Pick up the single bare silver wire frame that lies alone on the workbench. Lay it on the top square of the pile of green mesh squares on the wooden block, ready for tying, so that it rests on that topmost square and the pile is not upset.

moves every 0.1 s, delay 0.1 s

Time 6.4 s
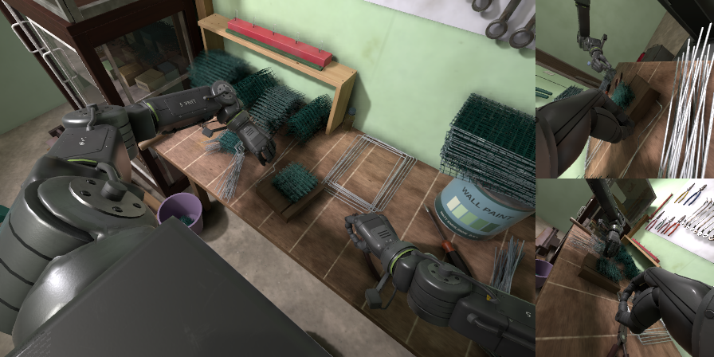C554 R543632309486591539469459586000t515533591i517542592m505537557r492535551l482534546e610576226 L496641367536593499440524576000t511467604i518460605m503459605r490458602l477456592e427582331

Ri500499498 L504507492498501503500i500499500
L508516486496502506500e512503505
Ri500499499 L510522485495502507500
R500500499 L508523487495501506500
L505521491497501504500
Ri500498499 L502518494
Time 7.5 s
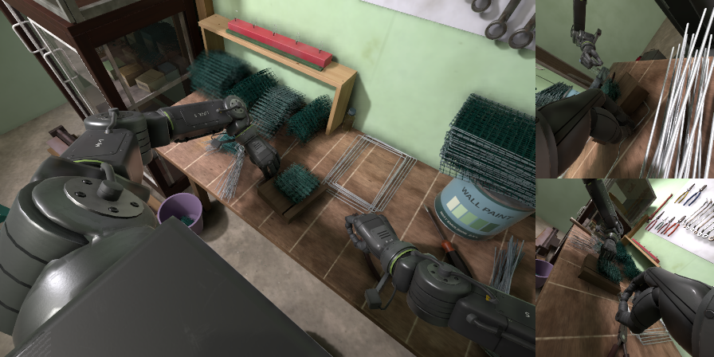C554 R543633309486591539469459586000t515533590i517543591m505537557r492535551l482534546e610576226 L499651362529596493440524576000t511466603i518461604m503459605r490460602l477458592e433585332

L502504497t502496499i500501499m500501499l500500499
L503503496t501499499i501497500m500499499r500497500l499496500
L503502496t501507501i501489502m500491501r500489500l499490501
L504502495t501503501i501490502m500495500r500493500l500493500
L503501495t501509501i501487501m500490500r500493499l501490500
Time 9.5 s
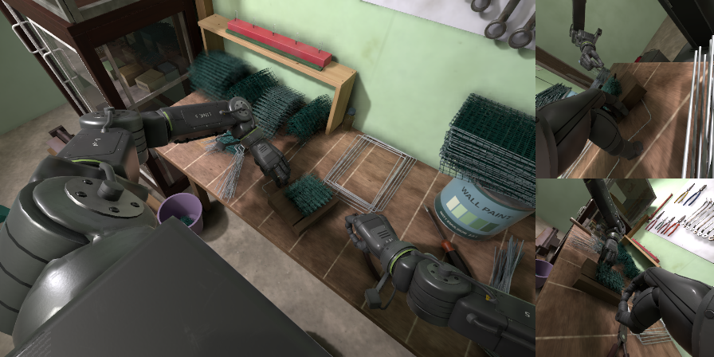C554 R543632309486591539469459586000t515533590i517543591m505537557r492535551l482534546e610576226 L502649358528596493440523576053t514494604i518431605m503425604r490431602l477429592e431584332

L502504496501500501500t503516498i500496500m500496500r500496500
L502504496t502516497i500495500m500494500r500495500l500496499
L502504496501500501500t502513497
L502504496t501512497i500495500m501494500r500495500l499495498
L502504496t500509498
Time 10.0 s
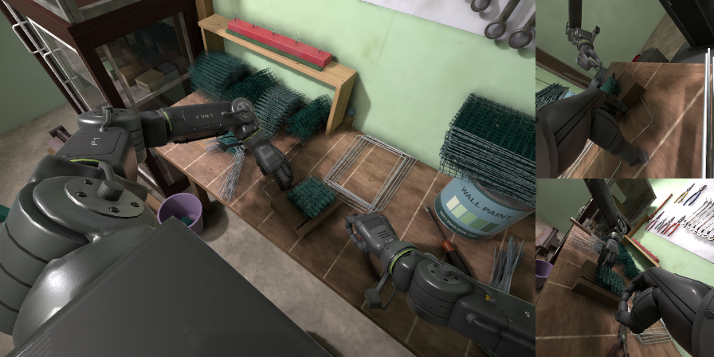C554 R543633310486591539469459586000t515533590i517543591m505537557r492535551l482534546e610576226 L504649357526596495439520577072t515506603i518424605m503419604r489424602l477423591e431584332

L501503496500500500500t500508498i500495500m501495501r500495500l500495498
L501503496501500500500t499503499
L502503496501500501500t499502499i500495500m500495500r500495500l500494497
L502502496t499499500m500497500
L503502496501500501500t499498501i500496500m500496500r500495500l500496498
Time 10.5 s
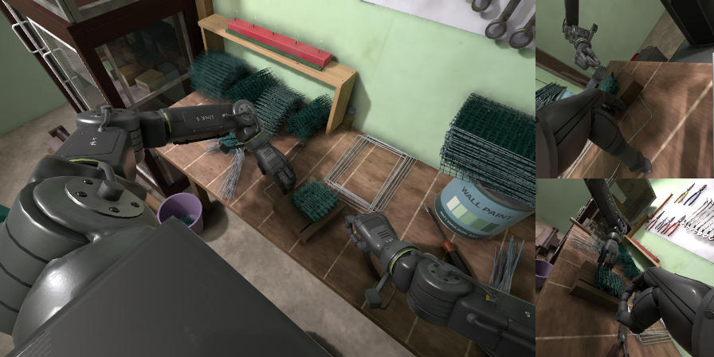C554 R543632309486591539469459586000t515533590i517543591m505537557r492535551l482534546e610576226 L505650355525597497439518577081t514515601i518417605m504412605r489417603l477417589e430583332

L503502495t501496502i500497500
L503502495501500501500t501494502r500497500l499496498
L503502495501500501500t499493502i500497499m500497500r500496500l499497498
L503502495t499493502i500497499m500498500l500498499
Lt499493502
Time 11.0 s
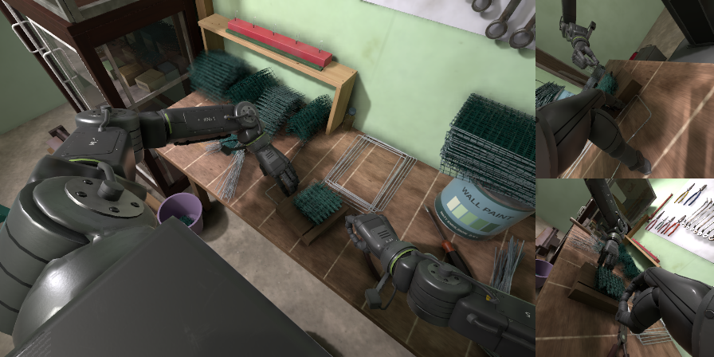C554 R543632309486591539469459586000t515533590i517543591m505537557r492535551l482534546e610576226 L506650354523597498439516577081t513513602i518413605m503408605r489411603l476414587e430583332

L502501497500500500500t500493502
L501495500t500493502m500501500
L500489504499501501500t500492502
L499483507498501502500m500501500
L498480509t500501500m500502500
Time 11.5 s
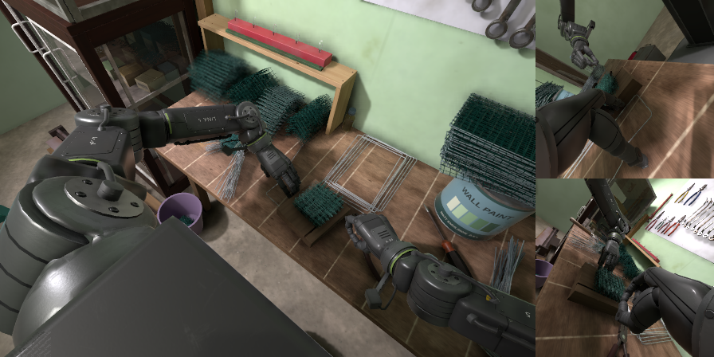C554 R543633309486591539469459586000t515533590i517543591m505537557r492535551l482534546e610576226 L506649354523597499439515577081t512507604i518411604m504408605r489409602l477412586e430583332

L498484506499500502500t500505499
hold
hold
Lt500502500
hold
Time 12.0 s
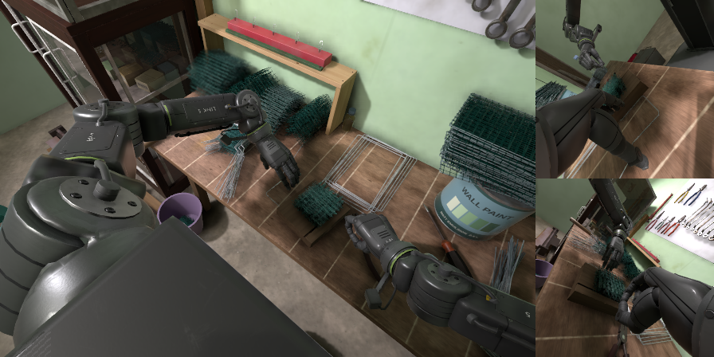C554 R543632309486591539469459586000t515533590i517543591m505537557r492535551l482534546e610576226 L505644356521598497439515577081t512510603i518411604m504410605r489409602l477412586e431581333

hold
L499497497499494499500t500497501i500503501m500503500r500503500l500502501
Rt500499499i500501500m500500501r500500501 L498496495499488499500t500493501i500505501m500505500r500506500l500503502
Rt500495500i499507501m500500503r500500502l500500501 L497494493498482498500m500505500
Rt500492501i499511501m500500505l500500502 L497492491498478498500t500494500i500505500m500505500r500504500
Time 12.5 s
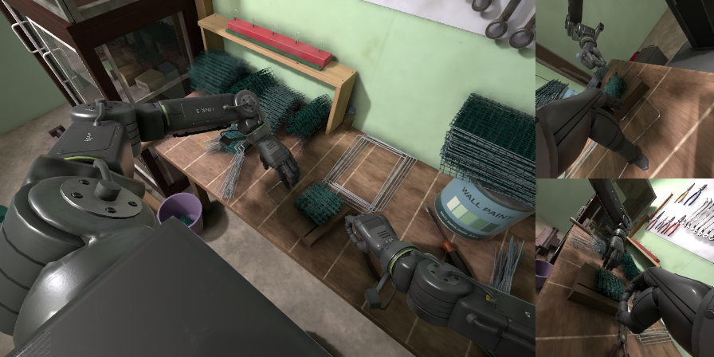C554 R543632309486591539469459586000t515532590i517543591m505537558r492535552l482534546e610576226 L505643356521598498433516573079t512506604i518415605m504413605r489414603l477414587e427580332

Rt500493500i498510500r500500502 L497492490498476497500t500495500i500505500m500505500r500504500l500503502
Rt500496500i499505500r500500502 L496492490498475496500t500494500i500505500m500505500r500504500l500504502
Rl500500501 L496493490498475496500t500494500i500505500m500505500r500504500
R499499501 L496493490498475495500t500494500i500505500m500505500r500504500l500503501
R495495510500499498500r500499501 L496494489498475495500t500494500i500505500m500505500r500504500l500504502
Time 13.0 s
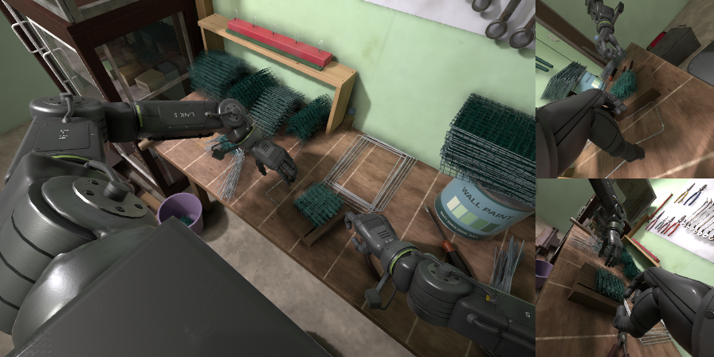C554 R543632309486591539469459586007t515525590i515553592m505537562r492535554l482534549e610576226 L504641353525597502416520550065t512498604i518422605m504420605r489419603l477418589e418574328

R491491521499498496500l500499501 L496494489499475495500t500494500i500505500m500505500r500504500l500503501
R487489531499497495500 L496495489499475494500t500495500i500505500m500505500r500504500l500504502
R485488536499497495500 L497496490500475494500t500495500i500505500m500505500r500504500l500508501
R484489538499497495500 L497497490500475493500t500496500i500505500m500505500r500504500l500508501
R484490538499497495500e479477543 L497497490501475493500t500496500i500505500m500505500r500504500
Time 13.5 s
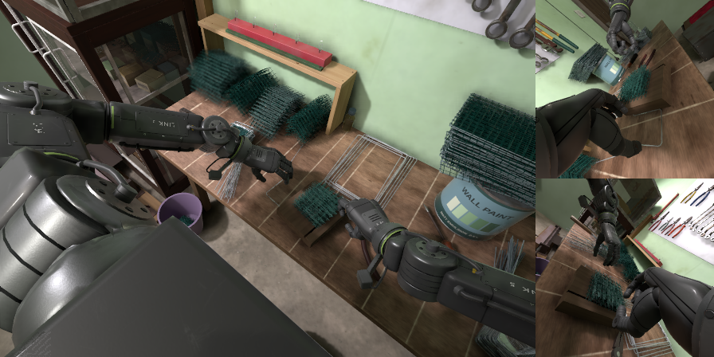C554 R539630319489592537465462585007t515525590i515553592m505537562r492534555l482533550e605571239 L503639349530595511405528515048t512490604i518430605m504428605r489426602l477427592e410565324

R484492538499497494500 L497497489501475492500t500496500i500505500m500505500r500504500l500505500
R483495539500497494500 L497498489502475492500i500505500m500505500r500505500l500505500
R483497539500497494500 L497499489502476492500t500497500i500505500m500505500r500505500l500505500e492502492
R483500539500497494500 L497499489502476492500t500497500i500505500m500505500r500505500l500505500
R484502539500497494500 L497500489503476492500t500496500i500505500m500505500r500505500l500505500
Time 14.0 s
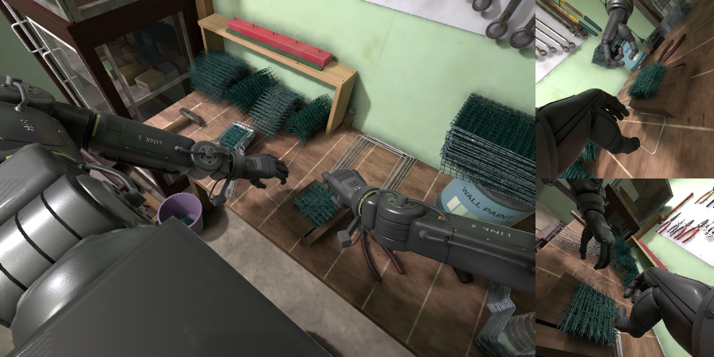C554 R533628335495593535458466584007t515525590i515553592m505537562r492534555l482533550e595563255 L502638346534591523409538484036t512485604i517438605m504436605r489433603l477435592e406563321

R484505539499497494500 L497500490503476491500i500505500m500505500r500505500l500505500
R484507539499498494500 L497501490504476491500t500496500i500505500m500505500r500506500l500505500
R484509538499498495500e460504527 L497502490504476490500t500496500i500505500m500505500r500506500l500505500
R484511537500498495500e460512522 L497502489505476490500t500496500i500505500m500505500r500506500l500505500
R485514536500497495500e458516520 L497503489505477491500t500496500i500505500m500505500r500506500l500505500
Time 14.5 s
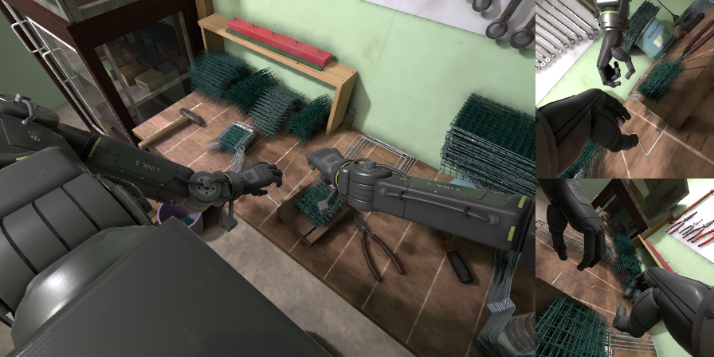C554 R528630349500594534453471583007t515525590i515553592m505537562r492534555l482533550e583561265 L501639343535587536422548460024t512480604i517444605m504443605r489440603l477442592e406569319

R486515534500497495500e455514519 L497502490504480492500t500496500i500505500m500505500r500506500l500505500
R487514531500498495500e455511516 L498502492504483493500t500496500i500505500m500505500r500506500l500505500
R490509521 Lt500496500i500506500m500505500r500506500l500505500
L500500497502494498500t500495500i500506500m500505500r500506500l500506500
L500500498t500495500i500506500m500505500r500506499l500506500
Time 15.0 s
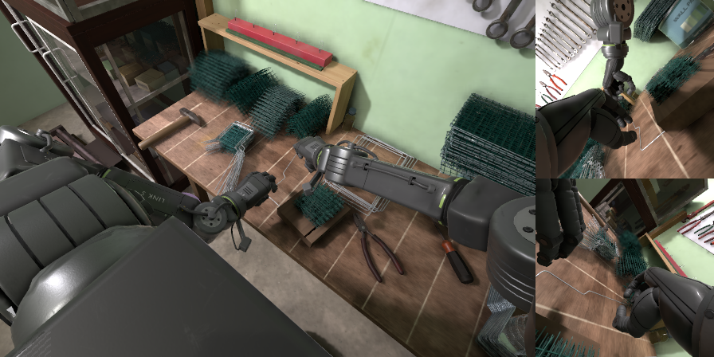C554 R523636362505594533449475582007t515525590i515553592m505537562r492534555l482533550e567565272 L500640340533581549440558445012t513475604i517452606m504450605r489449603l477450592e406580314

R500500500 L500500498500499500500t500495500i500505500m500505500r500506499
Lt500495500m500505500r500505500
R500499499 Lt500495500
Lt500495500r500502500
hold
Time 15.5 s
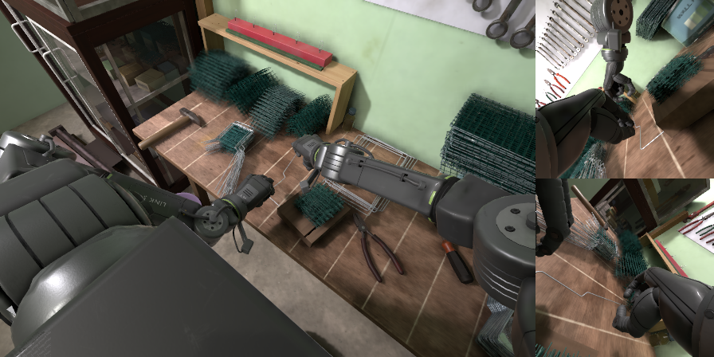C554 R522636363506594533449475582007t515525590i515553592m505537562r492534555l482533550e565566273 L500640340532580550442559443000t513468605i518458605m504458605r489457602l477456592e406582313

L500498499t501489496i499506498m500503499
Re501500501 Lt503475487i499514493m500507496e500501503
R500498498e502501501 Lt504471484i498517492m500508495e499502505
Re504502501 Lt503481491i500513495m500505497e498505506
Re505502501 Lt502493497i501507497m501502499e498505507
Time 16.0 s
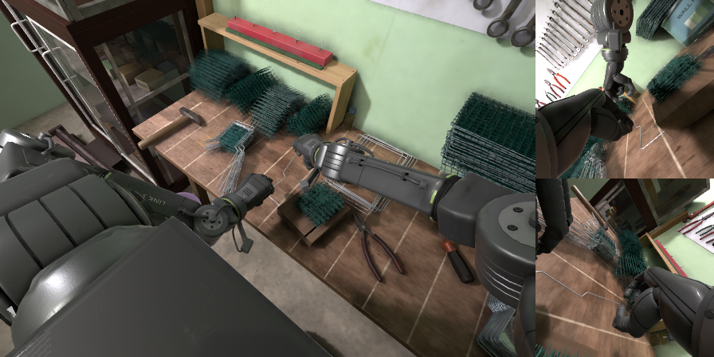C554 R522634363506594533449474582007t515525590i515553592m505537562r492534555l482533550e566564273 L500638340532580550442558443000t511461603i517458606m502460604r489458602l477456592e406580314

Re504503501 Lt502502500i501503499m501500500e498506507
Re504503501 L501498500i503503499e498506508
R500499499e503504501 Lt501500499e499506508
Re502504501 L501499499e499506508
Re502503500 L500499499e499505507
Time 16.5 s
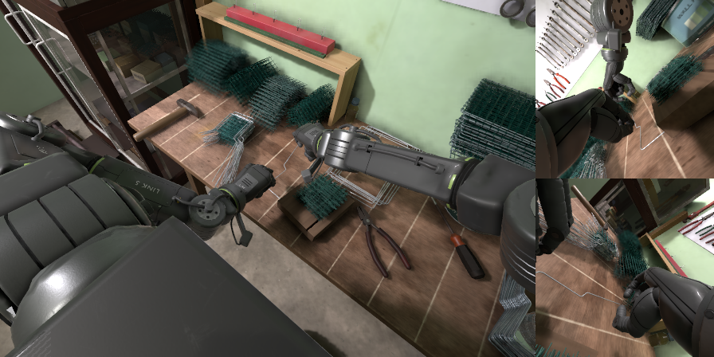C554 R522624363506594533449474582007t515525590i515553592m505537562r492534555l482533550e568556273 L500628340532580550442558443000t512464603i518457606m503459605r489458602l477456592e405573317

L500500499e501504506
R500500498 Le500503504
hold
hold
hold
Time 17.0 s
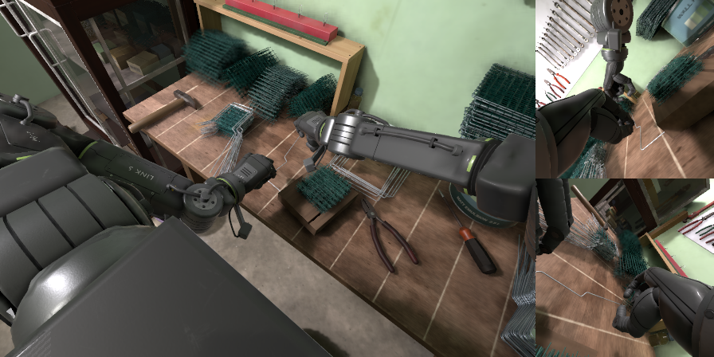C554 R522617363506594533449474582007t515525590i515553592m505537562r492534555l482533550e568550273 L500622340532580550442558443000t512465603i518457605m503459605r489458602l477456592e405567319

hold
R499507499499499499500e496507502 L504510503
R499515500498499498500 L508520507
R498522501497500498500e489520504 L509527509
R499524502496500498500e489524503 L508528507
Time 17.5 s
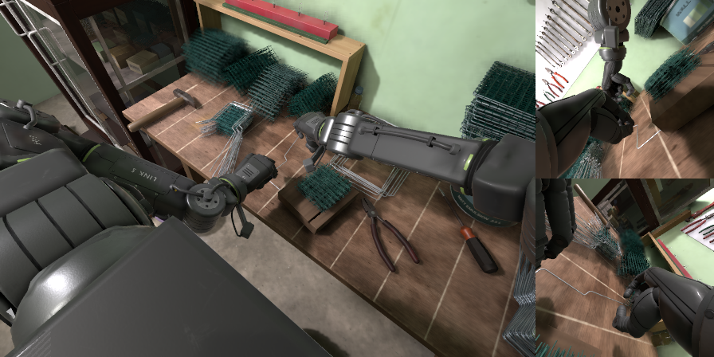C554 R522620364507595531448477582007t515525590i515553592m505537562r492534555l482533550e567552273 L501625342532580550442559444000t512465603i518457605m503459605r489458602l477456592e406572318

R498525501496500498500e489527502 L505524503
R498525500496500497500e489527500 L502520500
R499523498497500497500e492526499 L501513499
R501520496497500498500e496525498 L500507499
R503514492498500499500e504519496 Lt501493498i499506498m501502499
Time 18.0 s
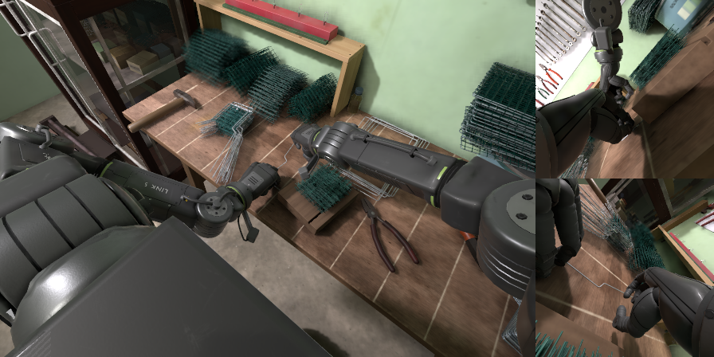C554 R521630364510596527447482583007t515525590i515553592m505537562r492534555l482533550e564561274 L503633343532580550442559444000t512462602i518457606m503459605r489458602l477456592e407579316

R505508489e511513495 Lt504480490i498515493m501507496
R505503485e517507493 Lt506469479i497523488m501511494
R504501482e520506492 Lt506470477i498523487m501512493
R503500480e520507492 Lt505477484i499520490m501511495r500504500l500503500
R502499480e519508491 Lt504483489i499515493m500509496l500504500
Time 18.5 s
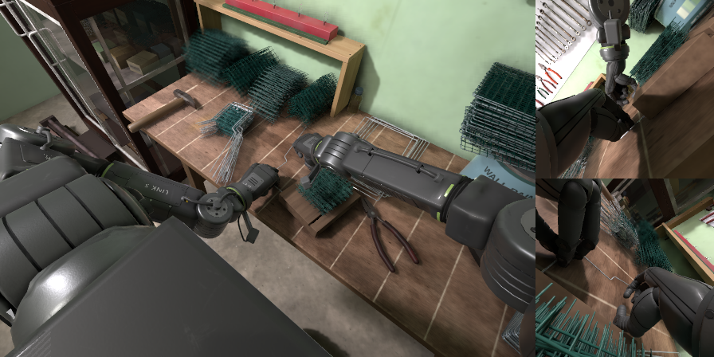C554 R523633359511596525447484583007t515526590i515553592m505537562r492534555l482533550e570566271 L503634343532580550442559444000t511458600i517459605m503458605r489458602l476456592e407579316

R502499485e513506494 Lt503488494i499512495m501507497
R500498492e506503497 Lt503493497i500509496m501505498
R497494502e498505499 Lt503497500i501506498m502503499
R494487508501500501500e494506501 L500498499t503500501i501505499m501503499
R494472508503500502500e500506499 L499491498t502499501i498505498
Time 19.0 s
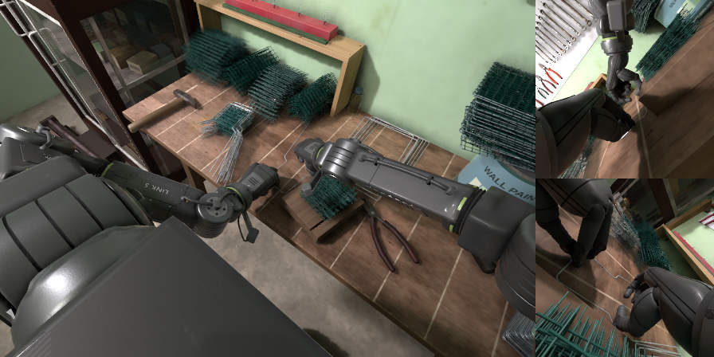C554 R522631356510596525447484583007t515526590i515553592m505537562r492534555l482533550e572569269 L503633343532580550442559444000t511459602i519459605m503458606r489462602l477460592e407579316

R497459503505500503500t500502500i500497500e511506493 L498482498i498505498
R501448496506500504500t500504500i500495500e521505488 L497473498500503501500t502505501i499498500m500496500r499493501l498494501
R506446487507501505500i500495500e528504484 L497469499499506503500t502517502i500486502m499482502r499485501l498485502
R513456473506502506500t500503500i501495500 L498473502497511506500t502525502i501479501m500476501r499475501l499477501
R520470458505503507500t500502500i501495500 L500480506496515508500t502522501i501478500m501484499r500482500l502479499
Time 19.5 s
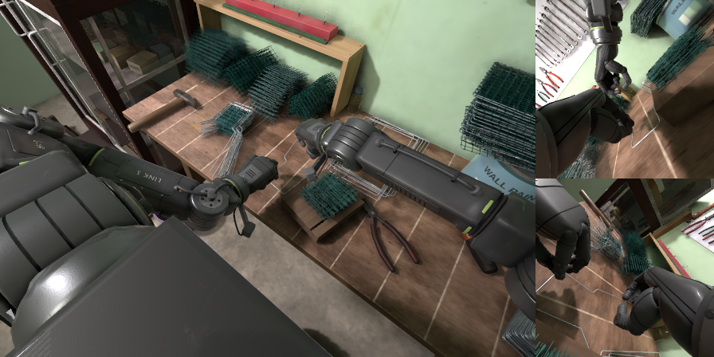C554 R522616356506595531448476582002t515529590i515549592m505537562r492534555l482533550e577570266 L502626343532581549439557445004t512469604i518455606m503449607r488452603l474451593e406572318

R525484446503504508500t500502500i501495500 L501486509495518509500i500484499m501490498r501490499
R528493439502504509500t500503500i501495499 L502490510494520510500i499492499r501494499
R528499436501504509500t500504500i500497499 L502492511494520510500t500502500i499497499l501497499
R528501435501504509500t500504500 L502494511494520511500
R528502435501504508500t500504500 L502495511494520511500l500499500
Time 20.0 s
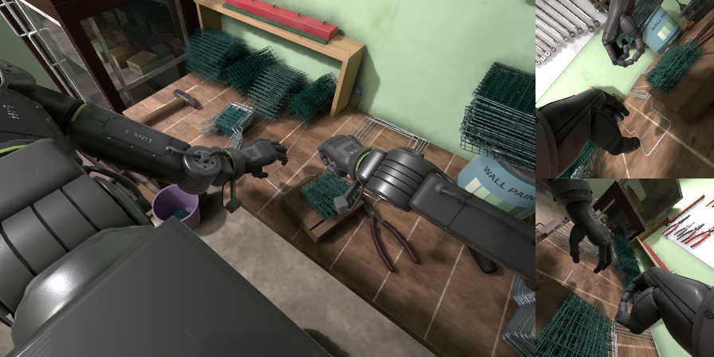C554 R533610333497593536457467584000t515533591i516543592m505537562r492534555l482533550e598577246 L502621346531589533419543461039t513487604i518435605m503435605r489435602l477433592e406552322

R528501435501504508500t500500499e534511436 L501495511494521511500
R528502435501504508500t500502498i500497498m500500498r500500499l501500499e530507433 L501494511494521510500
R527502436501504509500i501496498m500500497r500500498l501500498 L502493511494520509500
R525501441500503508500r500500497 L504494509495517508500
R521501449500503507500m500500497l500500498 L505495507496514506500
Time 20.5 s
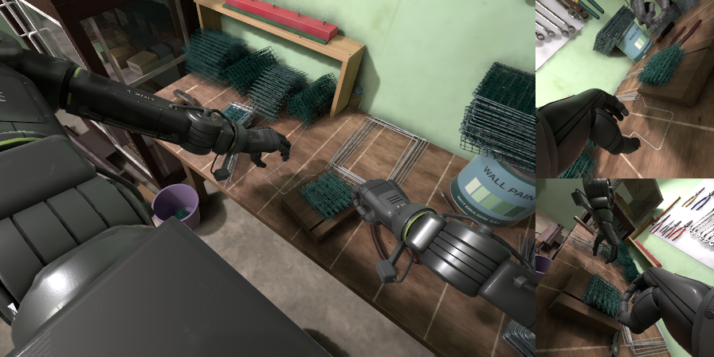C554 R542611311490592538465461585000t514533590i516542591m506537560r492534554l482533549e608581225 L502620350525595519406529480039t513487604i518435605m503435605r489435602l477432592e408545324

R514501465r500500498 L505497504497510504500
Rm500500498r500501498l500501499
Rl500501499
L500499499
R500500498
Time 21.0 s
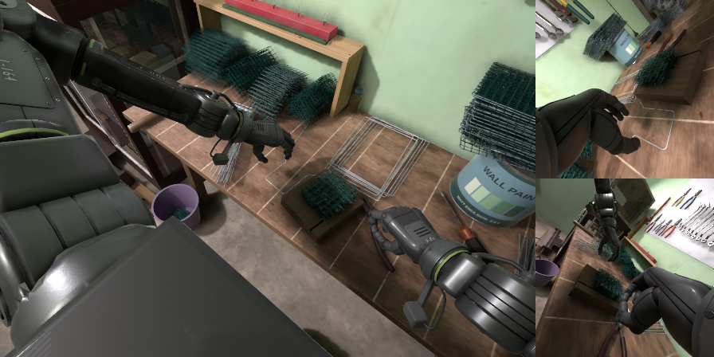C554 R547611300486591538468459586000t514533590i517542591m506537558r492534551l482534546e612581209 L503619352523597513403524490039t513487604i518435605m503435605r489435602l477432592e415537329

Ri500498499
hold
Lt500503501i500496501m500504498r500501500
Lt500510501i498489501m500517489r501512495l501506500
Lt500518500i496481500m501524476r502528479l503522493
Ri500499499 Lt500520498i496481498m502524465r502530463l506535475
Lt500515498i497487497m502512469r503519461l504528463
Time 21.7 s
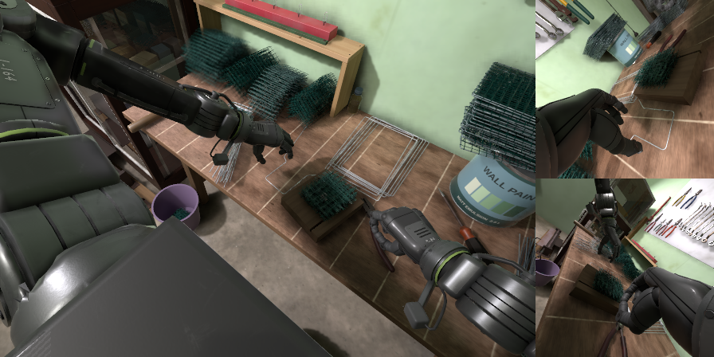C554 R547611300486591538468460586000t514533590i516542591m506537557r492534551l482534546e612581209 L503619352523597513404524490049t513499605i515420606m504455589r488455590l478447589e415537329

Rt500502499 Lm501505481r502506476l504512469
Ll501502483
Lm500500497r500500498
Lr500499496l500500496
Lm500500499
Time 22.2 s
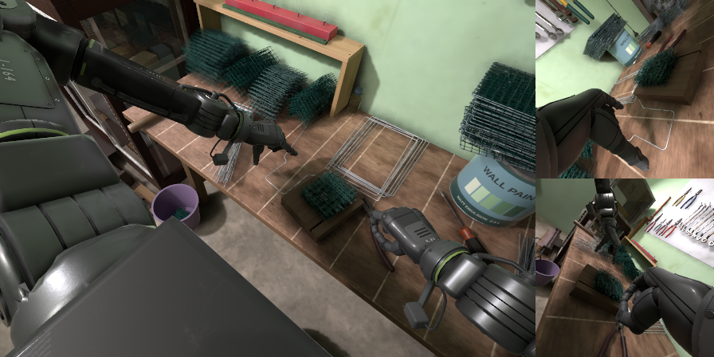C554 R547611300486591538468460586000t514533590i516542591m506537557r492534551l482534546e612581209 L503619352523596513404524490059t512510603i513414605m505464563r492467559l482468553e415537329

Lr500500498l500500499
Ll500499499
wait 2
Le498503499
hold
Le496506498
